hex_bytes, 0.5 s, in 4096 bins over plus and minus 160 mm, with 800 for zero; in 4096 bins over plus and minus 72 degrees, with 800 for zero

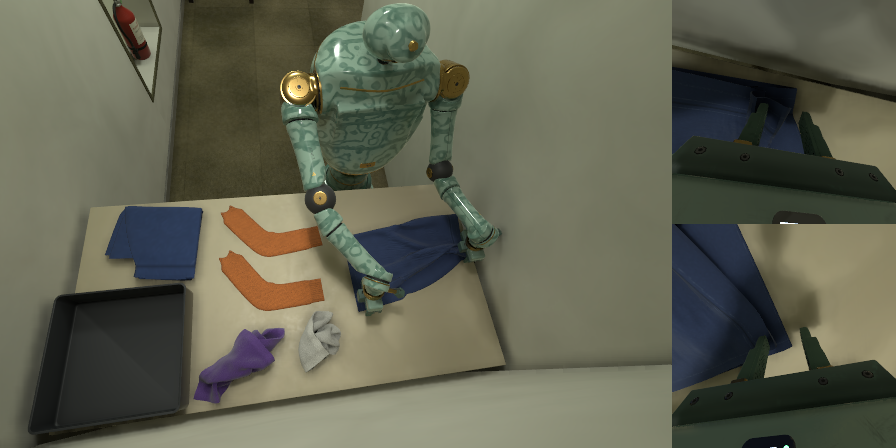R 222 1154 227, 2 98 -19, 12 -19 -97, 44. L 603 1147 428, 17 99 2, 13 0 -99, 44. Base. Camera 1186, 9 90 42, 100 -10 0

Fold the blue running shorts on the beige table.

8389216AE72B8017FE9167858F16637DB8058028BC800800800
